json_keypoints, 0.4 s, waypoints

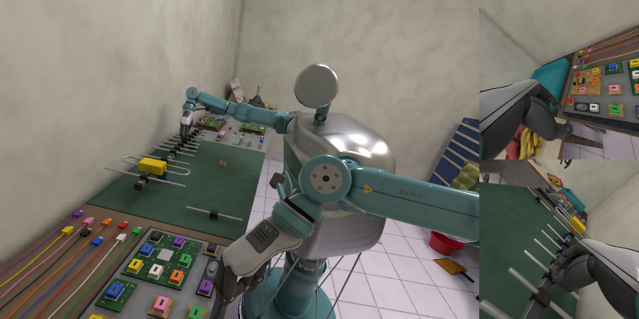R 575 -445 894, 2 1 -100, 26 97 2, 0, tips 16 46 120, 23 54 122, 6 53 122. L 383 473 1016, 0 0 -100, -86 -50 0, 21, tips 15 -22 124, 15 -72 125, 7 -43 74. Base. Camera 451 733 1376, -12 -89 -44, -99 7 14
{"right": {"points": [572.3, -446.1, 1014.4, 572.3, -454.2, 894.3, 577.5, -434.9, 894.6], "thumb": [16.1, 45.7, 120.1], "index": [23.1, 54.0, 122.0], "middle": [6.3, 53.5, 121.6]}, "left": {"points": [383.2, 473.7, 1135.7, 365.8, 463.2, 1015.7, 401.0, 483.7, 1015.8], "thumb": [15.3, -21.8, 124.2], "index": [14.9, -72.1, 125.4], "middle": [6.7, -43.1, 74.1]}, "base": [0.0, 0.0, 0.000]}

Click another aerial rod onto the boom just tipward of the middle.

{"right": {"points": [573.1, -449.9, 1023.7, 569.2, -468.4, 903.8, 578.9, -432.3, 903.7], "thumb": [15.1, 31.7, 124.2], "index": [24.1, 66.3, 126.5], "middle": [6.4, 62.3, 124.8]}, "left": {"points": [385.2, 471.4, 1136.1, 367.7, 461.3, 1016.1, 402.8, 481.7, 1016.1], "thumb": [15.5, -22.0, 124.2], "index": [15.0, -72.2, 125.7], "middle": [6.6, -43.2, 73.6]}, "base": [0.0, -0.2, 0.000]}
